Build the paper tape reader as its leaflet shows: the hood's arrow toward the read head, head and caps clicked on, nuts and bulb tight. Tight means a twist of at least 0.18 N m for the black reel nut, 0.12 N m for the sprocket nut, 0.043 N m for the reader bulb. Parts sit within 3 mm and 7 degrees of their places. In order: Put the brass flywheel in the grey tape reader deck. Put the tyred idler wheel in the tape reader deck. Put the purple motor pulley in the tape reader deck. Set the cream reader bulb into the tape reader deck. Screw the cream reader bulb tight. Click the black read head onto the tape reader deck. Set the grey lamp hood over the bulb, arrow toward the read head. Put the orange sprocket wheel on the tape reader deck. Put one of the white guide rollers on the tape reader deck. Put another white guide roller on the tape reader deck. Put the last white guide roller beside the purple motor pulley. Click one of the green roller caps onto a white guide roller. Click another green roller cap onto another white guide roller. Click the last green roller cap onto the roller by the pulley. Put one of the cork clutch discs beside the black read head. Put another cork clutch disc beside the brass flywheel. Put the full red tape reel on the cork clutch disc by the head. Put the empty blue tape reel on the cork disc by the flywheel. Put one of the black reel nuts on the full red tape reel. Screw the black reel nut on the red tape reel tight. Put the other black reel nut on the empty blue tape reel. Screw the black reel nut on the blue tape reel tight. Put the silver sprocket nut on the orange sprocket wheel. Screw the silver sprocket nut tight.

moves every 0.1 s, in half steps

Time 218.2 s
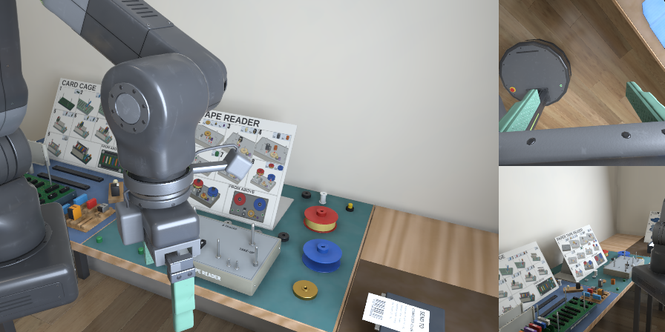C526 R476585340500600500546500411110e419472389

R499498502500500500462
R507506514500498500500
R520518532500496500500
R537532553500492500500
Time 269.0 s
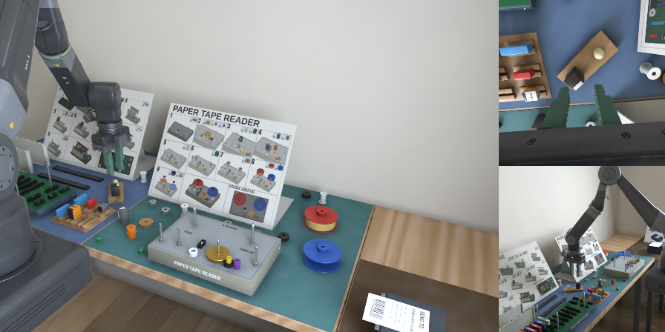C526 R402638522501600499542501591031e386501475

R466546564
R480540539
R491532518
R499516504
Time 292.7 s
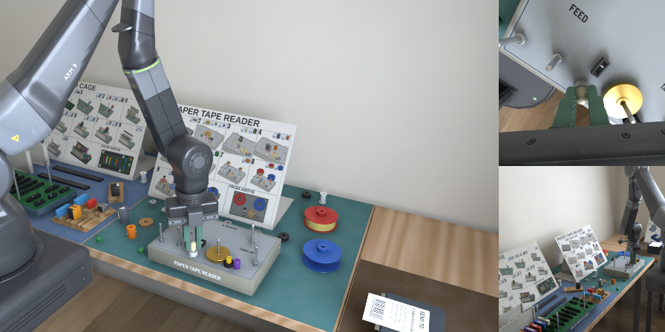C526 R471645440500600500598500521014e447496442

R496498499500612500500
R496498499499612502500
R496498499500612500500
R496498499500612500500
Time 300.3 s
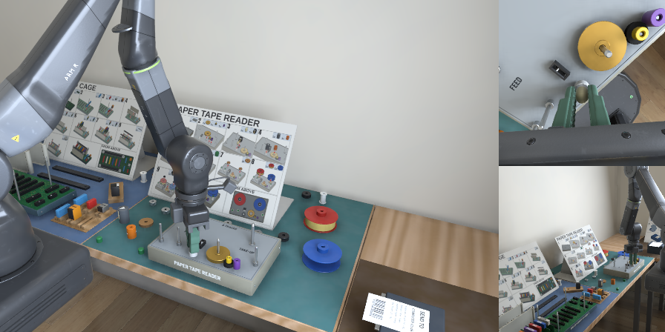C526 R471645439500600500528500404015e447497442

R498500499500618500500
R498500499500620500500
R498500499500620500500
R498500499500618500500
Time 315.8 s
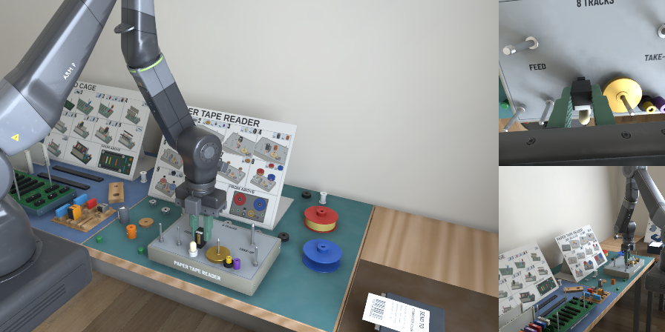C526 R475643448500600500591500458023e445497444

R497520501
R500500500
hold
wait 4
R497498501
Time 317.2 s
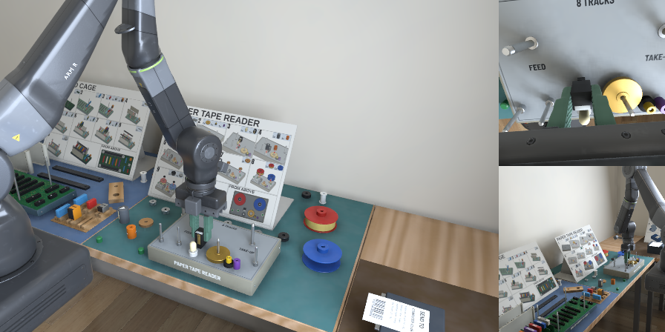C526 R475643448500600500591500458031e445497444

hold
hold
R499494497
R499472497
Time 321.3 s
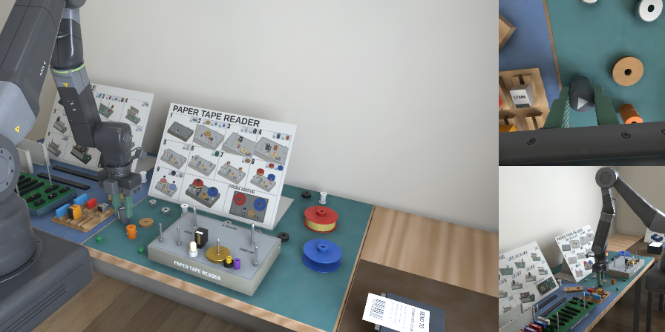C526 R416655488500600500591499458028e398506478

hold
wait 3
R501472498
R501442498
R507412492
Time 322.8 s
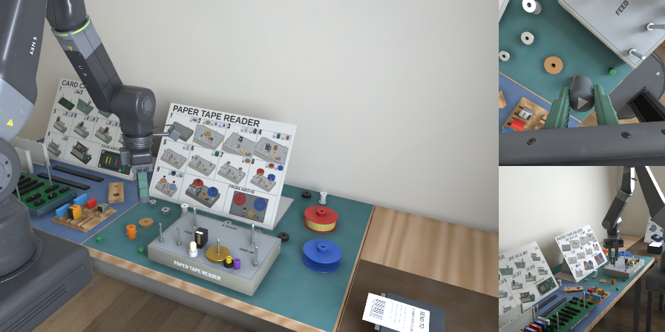C526 R437626469500600500524500403028e410482448

R552496452500590500500
R551498454498590499500
R551500454498590499500
R552502452501590498500
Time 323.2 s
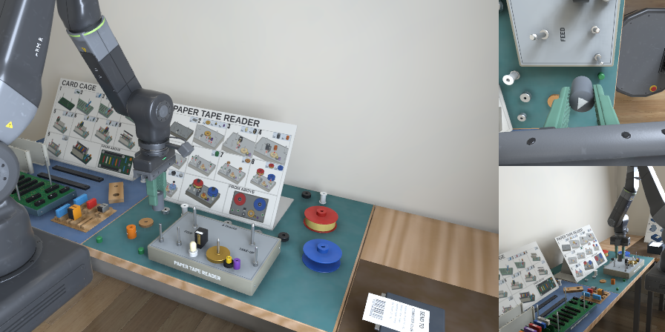C526 R449626460499600500458499409028e418482443

R554502451501592498500
R558504446500592500500
R561506445498588499500
R562510443498578499500
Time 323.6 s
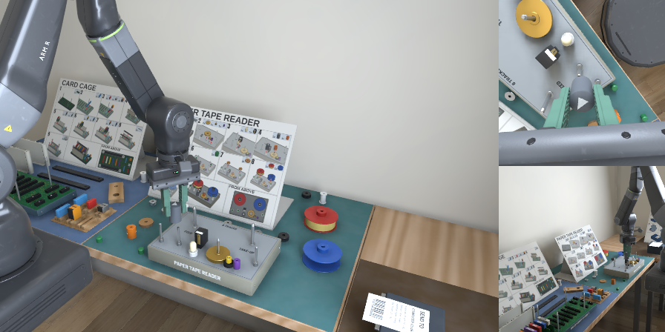C526 R461627448499600500411500455028e428483437

R558516448498564499500
R542522461501540498500
R524522477501516498500
R508516490
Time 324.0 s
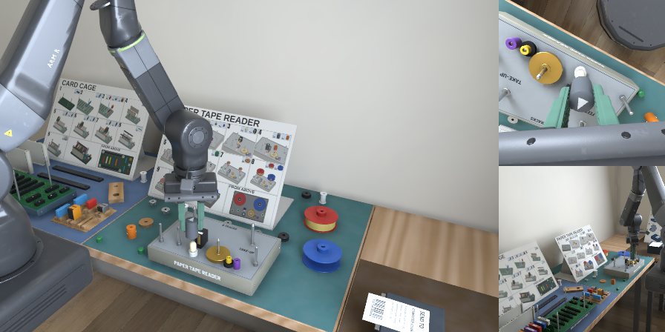C526 R471631440500600500401500486028e438486434

R501508498
hold
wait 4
R496498499
hold
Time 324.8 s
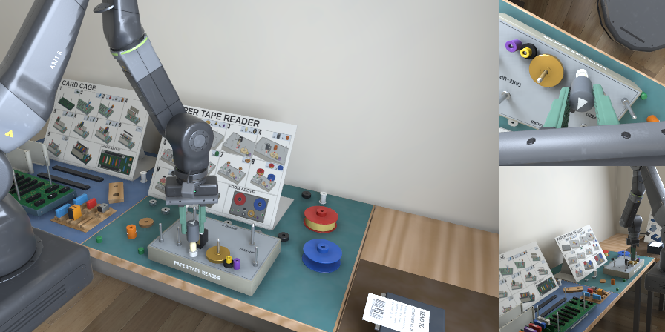C526 R471633440500600500401500486028e439487435

hold
R497500501
hold
hold
R499502497
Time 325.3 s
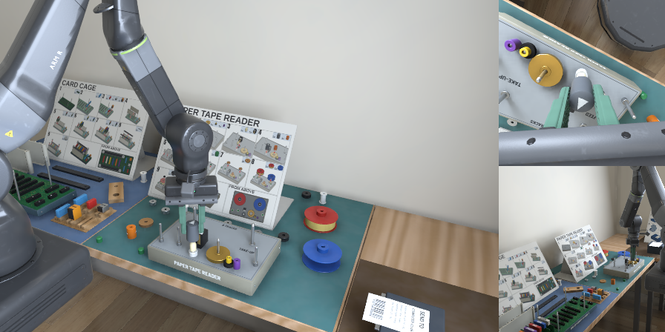C526 R471633440500600500401500486028e439487435

R499506497
R498508499
R498508499
R498510499
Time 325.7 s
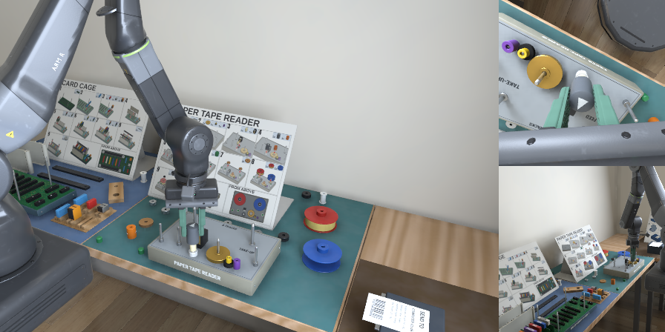C526 R471635440500600500401500486028e440489436

R498510499
R498510499
R498508499
R498508499
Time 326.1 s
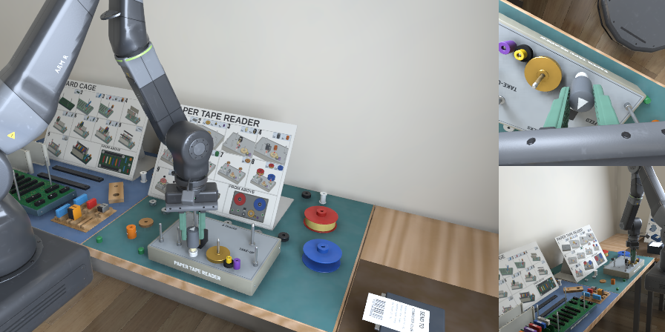C526 R471637440500600500401500486028e442490437

R498508499
R498510499
R498510499
R498510499
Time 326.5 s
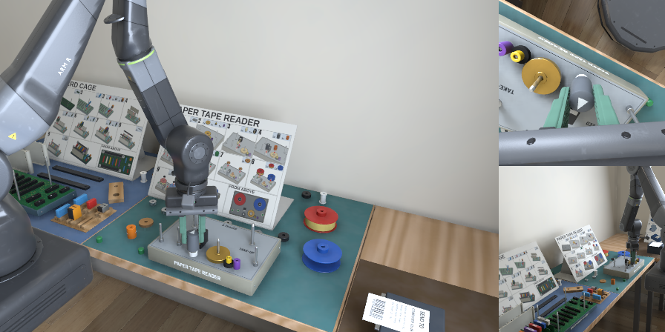C526 R471639440500600500401500486028e443492439

R498508499
R498508499
R498508499
R498510499
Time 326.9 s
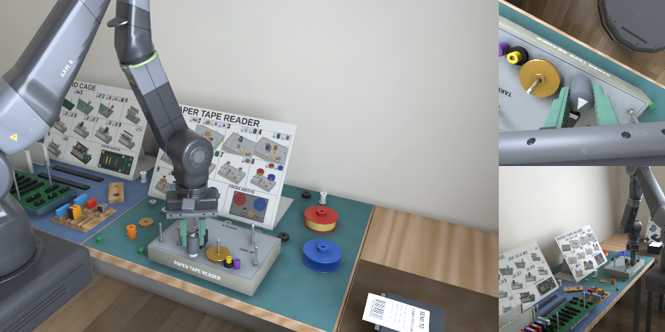C526 R471642440500600500401500486028e445494440

R498510499
R498508499
R498506499
R498504499
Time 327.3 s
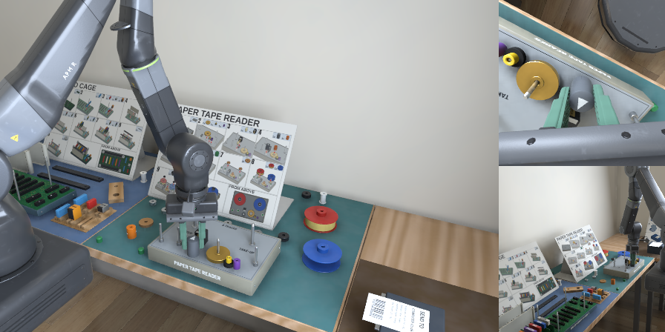C526 R471644440500600500401500486028e446496441

hold
hold
R496500499500500500510
hold
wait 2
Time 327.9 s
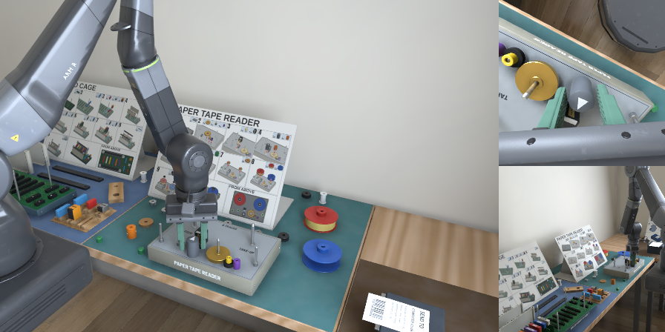C526 R471644440500600500401500486038e446496441

hold
hold
R498494499
R498472499
R495446502500498500503
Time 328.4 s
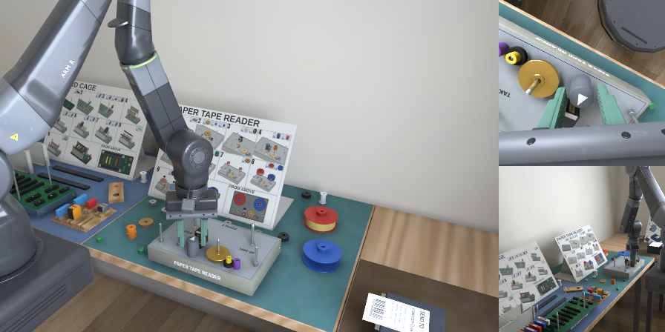C526 R471640440500600500401500486038e445494440

R479428515502486501500
R458426529504468501500
R447446537506446502500
R443470540509428504500
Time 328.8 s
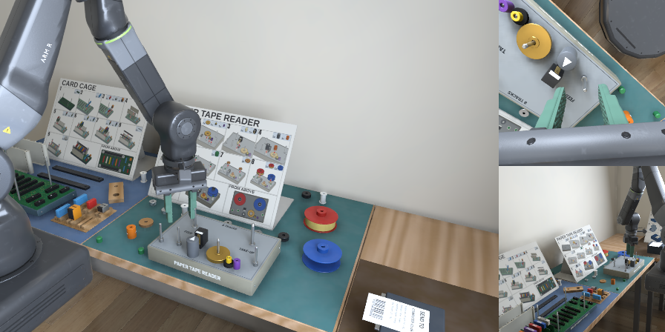C526 R462627446498600503410500457041e431483435

R446486539510420506500
R447492535510420508500
R450496534507420509500
R453498531507420509500
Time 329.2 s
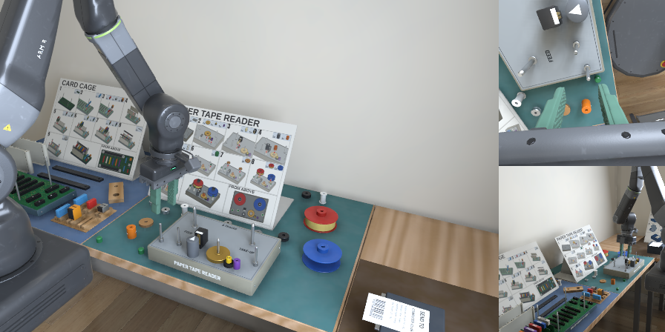C526 R451626454490599505450500414041e425481437

R454500529504420510500
R455500527504420512500
R455500525502420512500
R456502523500420511500
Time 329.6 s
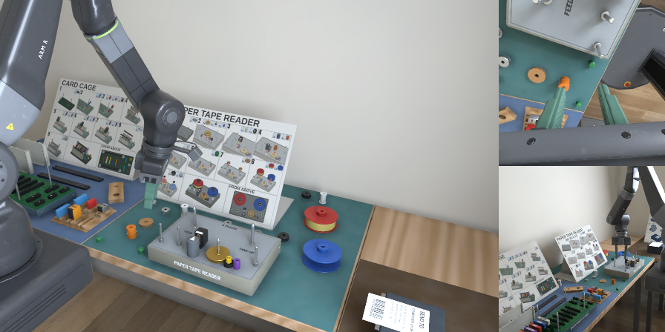C526 R442626460480598498507500400041e422483442

R456504523498420510500
R455508525497420512500
R455514525496420511500
R455522525494420509500
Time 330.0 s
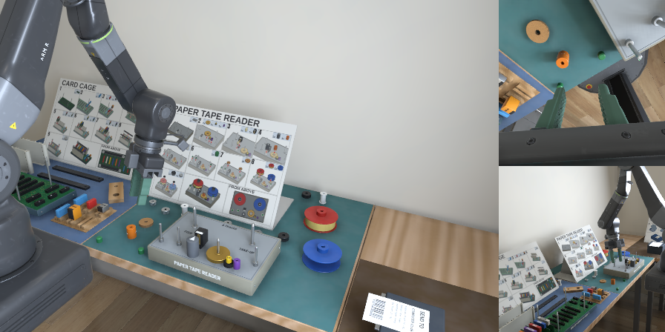C526 R432629465478596482562499422041e417486452

R458536524493420508500
R461552521493426508500
R475570514494452504500
R489576506497478501500
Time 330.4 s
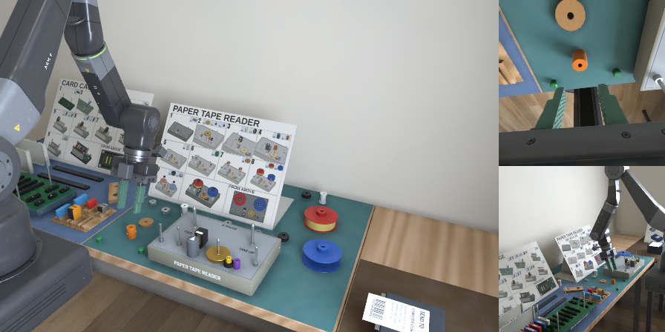C526 R426639470485594469589500455041e411497467

R496564500
R498542499
R501520498
R501506498
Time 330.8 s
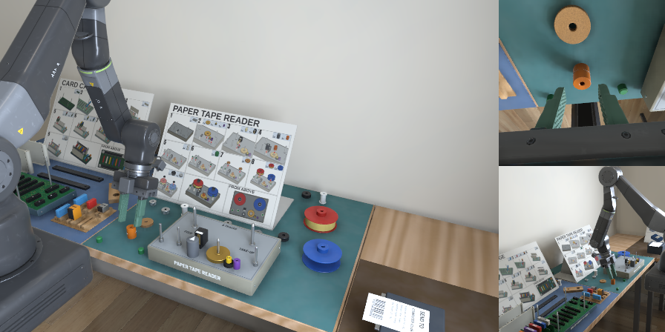C526 R426649470486594469591500458041e412505474

hold
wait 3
R501498496
hold
hold
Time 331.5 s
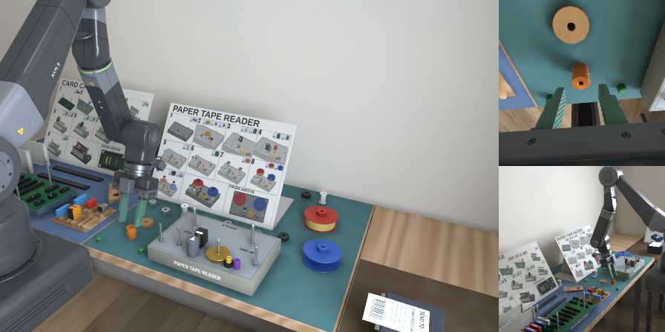C526 R426649470486594469591500457041e413505474

hold
R498516499
R498530499
R500532500
R501526498500500500460
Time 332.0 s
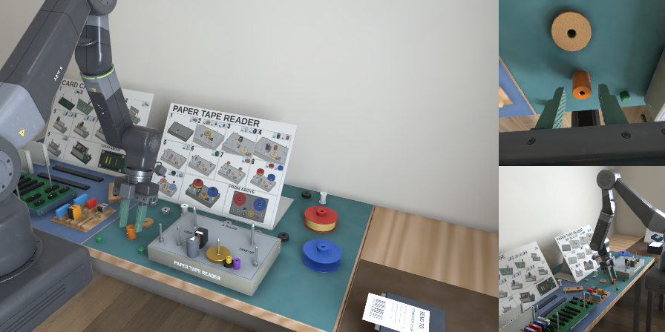C526 R426654470486594469591500458041e413509477

R499516497
hold
R500500500
hold
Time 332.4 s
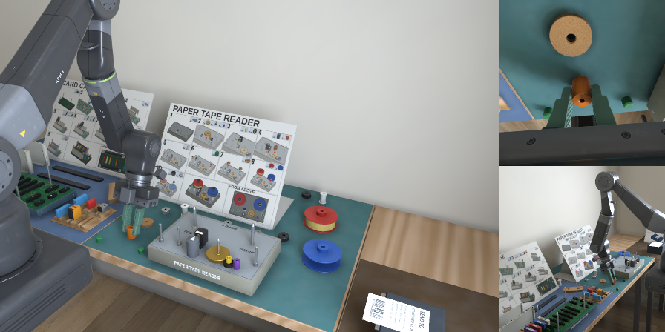C526 R426656470486594469591500457023e414511479

hold
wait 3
R499472497
R501442498
R507410494
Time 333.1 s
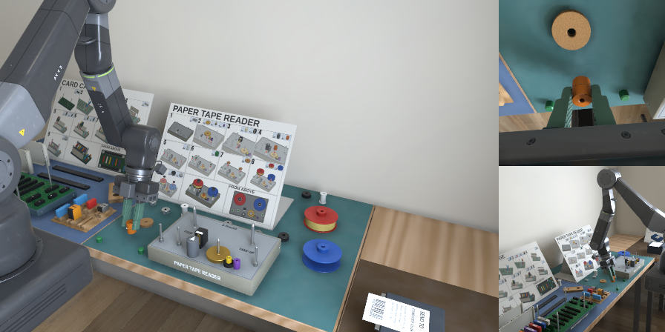C526 R426652470486594469591500457023e413506475

R521396485
R551404471
R581426455
R602452444500500500500
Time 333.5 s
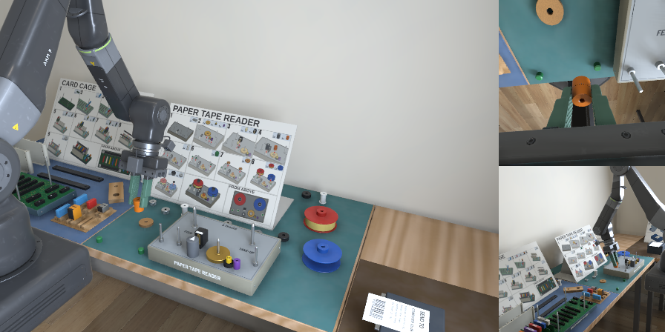C526 R433633466486594469591500457023e416491459

R609472438
R611488437
R611496437
R611500439
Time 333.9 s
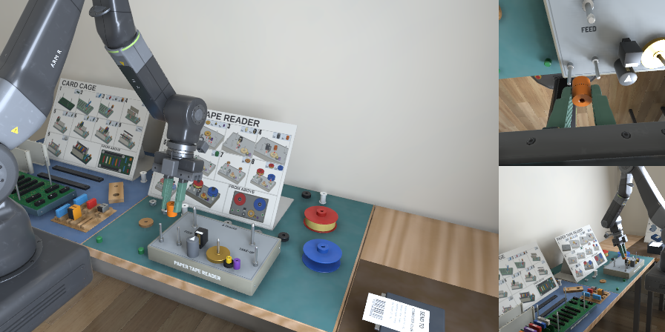C526 R456627453485594470590501457023e430490448

R608502440
R597506446
R581508455
R556510467
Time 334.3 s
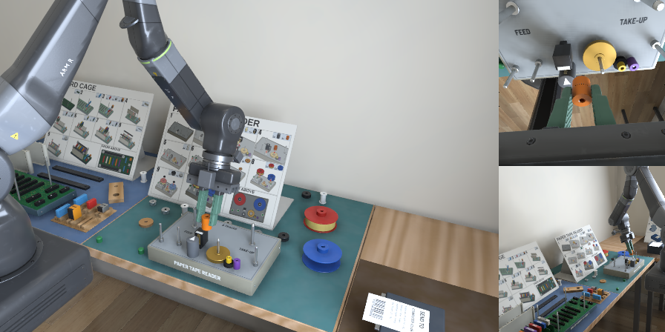C526 R478628441485594470590501457023e444494442

R537510478
R517508490
R503506497
hold
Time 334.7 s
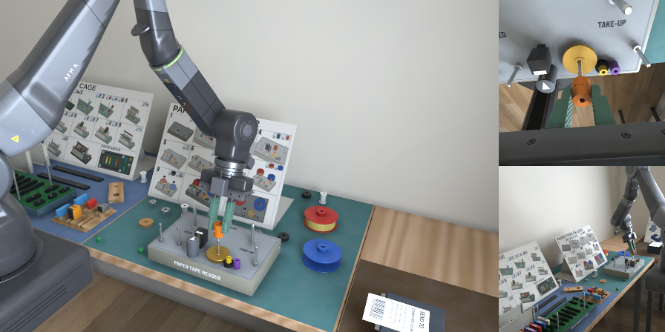C526 R485630437486594469591500458023e448497440

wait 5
R496498499
hold
hold
hold
R498502499
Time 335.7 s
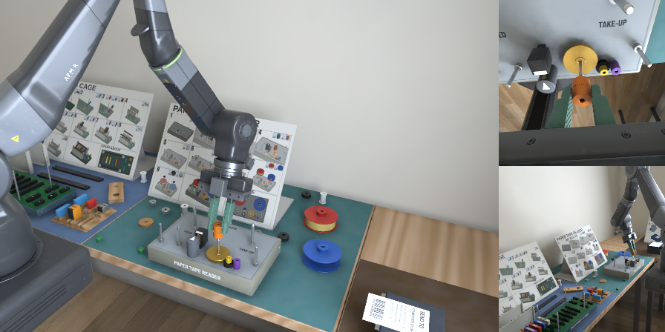C526 R485630437486594469591500458023e447496441

R498506499
R498508499
R498508499
R496508499
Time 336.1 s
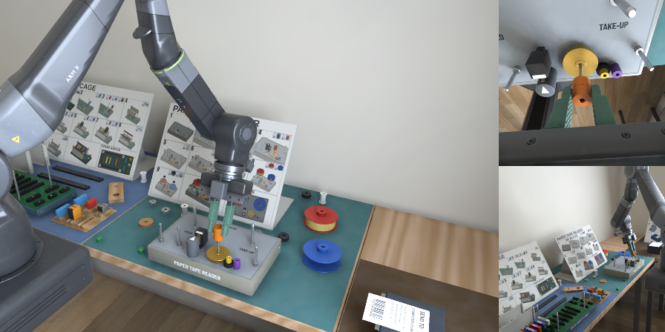C526 R485632437486594469591500458023e448498441

R496508499
R498510499
R498510499
R498510499
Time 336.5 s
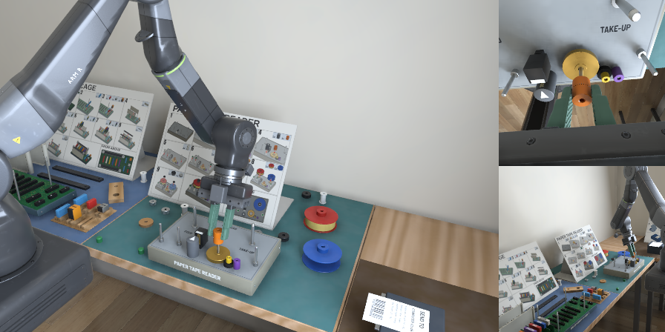C526 R485635437486594469591500458023e450499442

R498510499
R498510499
R496508499
R496508499
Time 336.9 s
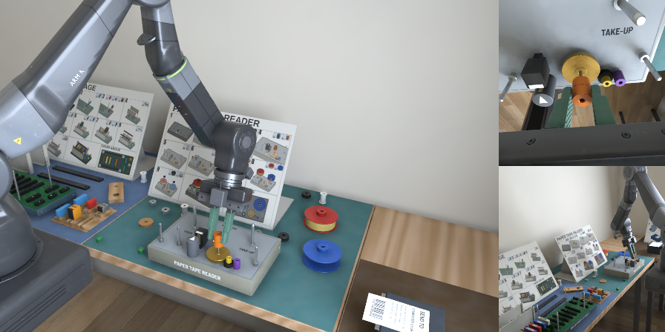C526 R485637437486594469591500458023e451501443

R498510499
R498510499
R498510499
R496508499
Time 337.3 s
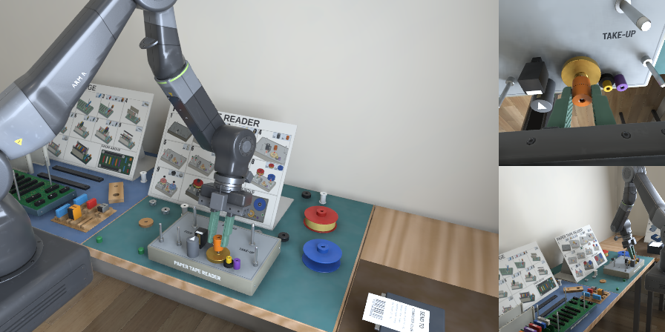C526 R485639437486594469591500458023e452503444

R498508499
R498510499
R498510499
R498508499
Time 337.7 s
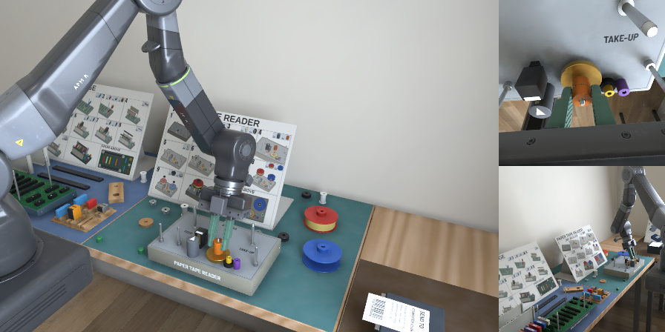C526 R485642437486594469591500458023e453504445

hold
hold
R498498499
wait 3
R498498499500500500510
hold
hold
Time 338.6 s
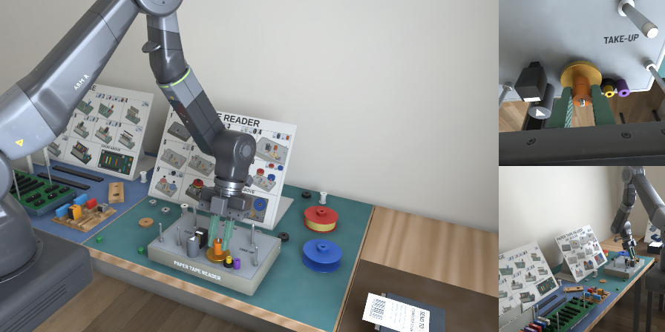C526 R485642437485594469591500458023e453505445

hold
hold
hold
R496490499
R496468499
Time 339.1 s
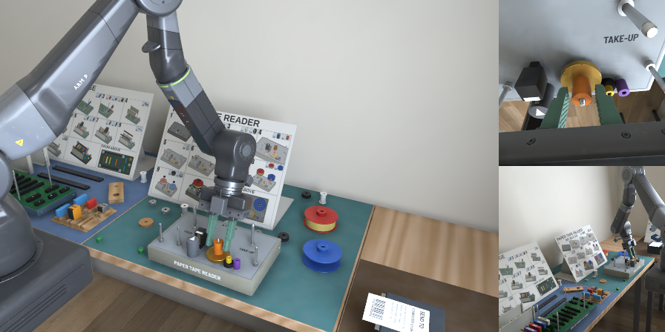C526 R485641437485594469591500458033e453504445

R493446508500500500505
R481432531503500499500
R470436559505498498500
R458454584510500496500
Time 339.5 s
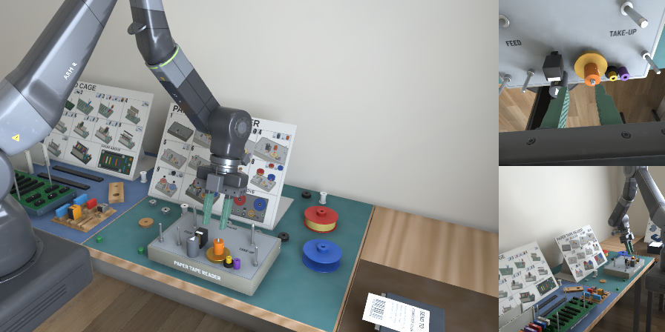C526 R482629444487595471591500458033e444495443

R451476601513500494500
R449490607516500491500
R448498608518500492500
R448502608521500491500
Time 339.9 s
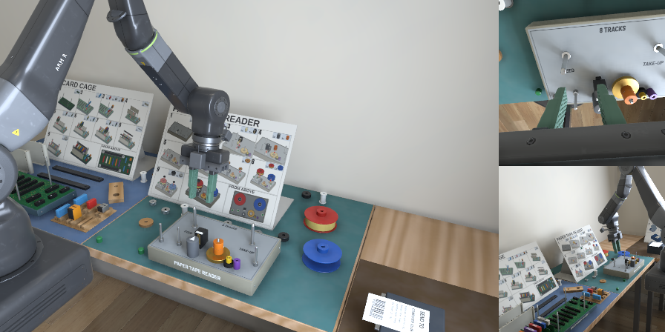C526 R473626463492598480591499458038e432492450

R450508609521500491500
R451518607520500493500
R454532600517500494500
R459552587516500493500
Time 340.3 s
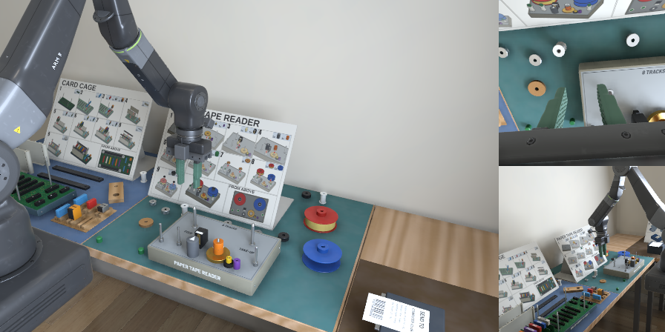C526 R461630489498600495591500458038e424494458

R470570565512500496500
R483576536507500499500
R496568511
R498550499
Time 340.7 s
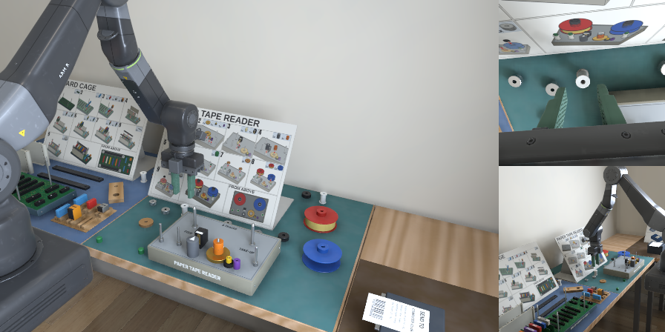C526 R457645499500600500591500458038e424505469

R499532497
hold
hold
hold
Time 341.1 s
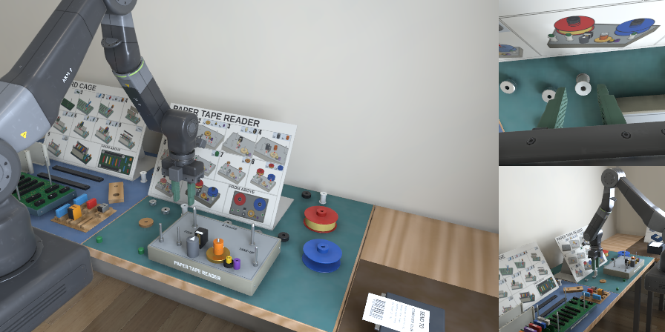C526 R457649499500600500591500458038e425508471

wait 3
R501500498
hold
hold
R500498500
hold
R500500500
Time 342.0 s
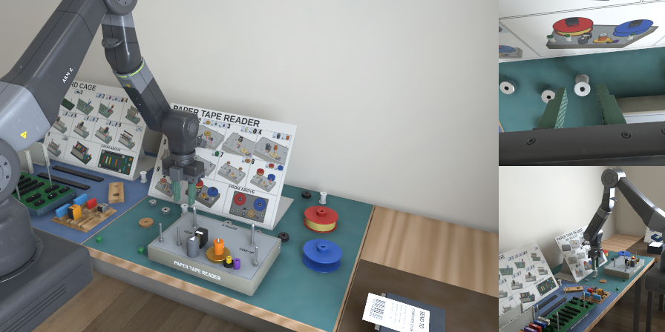C526 R457649499500600500591500458038e425508471

R499518497
R499540497
R499548497
R500542500500500500462
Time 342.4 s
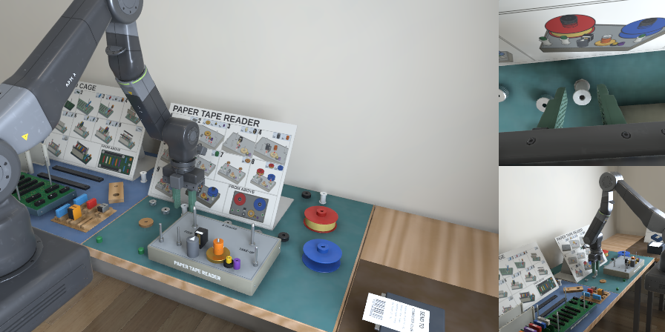C526 R457656499500600500591500458038e427513475

R499526497
R499510497
hold
hold
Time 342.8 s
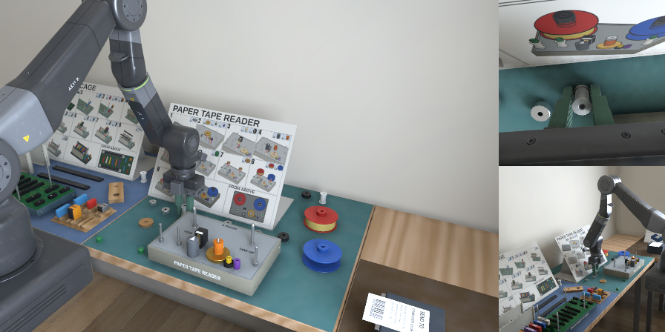C526 R457660498500600500591500458021e428516476

hold
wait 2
R498474499
R498444499
R499416493
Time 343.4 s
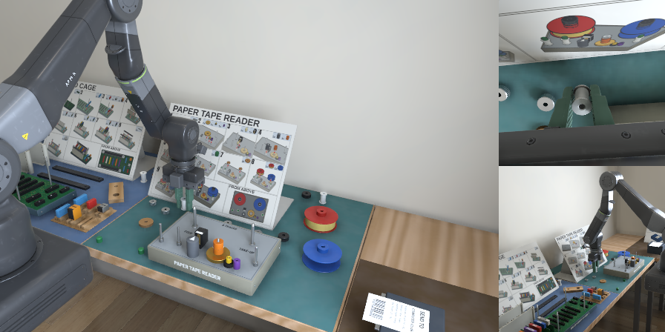C526 R457652499500600500591500458021e427511474

R496400483
R494402457
R489418425
R484446401
